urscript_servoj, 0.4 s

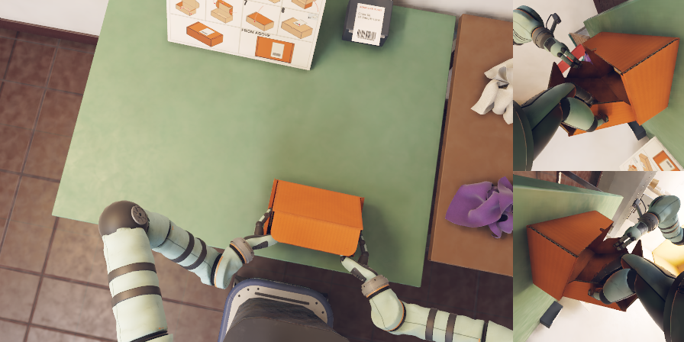R joints 42 57 -94 121 -41 -56 48, 391 -116 902, 95 -1 -31, 1 100 0, 2, tips 11 31 104, 17 46 104, 3 46 103. L joints 74 45 -128 118 -27 -81 78, 413 99 910, 95 -2 -31, 2 100 -1, 0, tips 13 -35 103, 17 -44 104, 3 -45 104. Torso joints 328. Base. Camera 282 111 2160, 18 4 -98, 19 -98 0
servoj([0.7400, 0.9950, -1.6450, 2.1171, -0.7086, -0.9855, 0.8461]) # right
rq_move(248) # right
set_thumb([0.011, 0.031, 0.104]) # right
set_index([0.017, 0.046, 0.104]) # right
set_middle([0.003, 0.046, 0.103]) # right
servoj([1.2974, 0.7825, -2.2334, 2.0628, -0.4709, -1.4155, 1.3565]) # left
rq_move(255) # left
set_thumb([0.013, -0.035, 0.103]) # left
set_index([0.017, -0.044, 0.104]) # left
set_middle([0.003, -0.045, 0.104]) # left
set_torso([0.328])
set_base([0.000, 0.000, 0.0000])

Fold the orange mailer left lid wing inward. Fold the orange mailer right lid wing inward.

servoj([0.6370, 0.9947, -1.6948, 2.1761, -0.7479, -1.0770, 0.8419]) # right
rq_move(202) # right
set_thumb([0.013, 0.024, 0.104]) # right
set_index([0.017, 0.053, 0.105]) # right
set_middle([0.003, 0.053, 0.104]) # right
servoj([1.2980, 0.7804, -2.2336, 2.0587, -0.4688, -1.4100, 1.3586]) # left
set_thumb([0.017, -0.060, 0.089]) # left
set_index([0.016, -0.025, 0.092]) # left
set_middle([0.004, -0.039, 0.101]) # left
set_base([0.000, 0.000, 0.0004])
